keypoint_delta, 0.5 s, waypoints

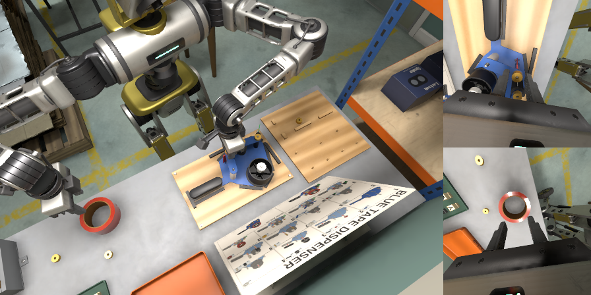R -393 655 187, 0 100 0, -36 0 93, 44. L -3 720 363, -1 100 0, -39 0 92, 33. Base. Camera 1659, -3 89 46, 100 3 0

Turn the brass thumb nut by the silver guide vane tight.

R500500500 L500500500521499487478499513 B500500500
